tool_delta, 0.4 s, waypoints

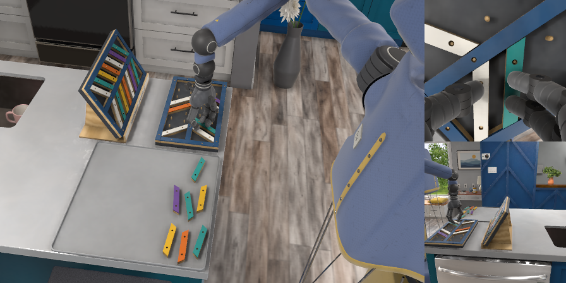R 32 1174 1385, 1 100 0, 68 0 73, 25, tips 0 -24 176, 15 23 178, -15 23 178. Base. Camera 2149, 4 67 74, 100 -6 0

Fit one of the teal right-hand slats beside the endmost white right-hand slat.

R487487483499500512501t500499501i500500500m500501501
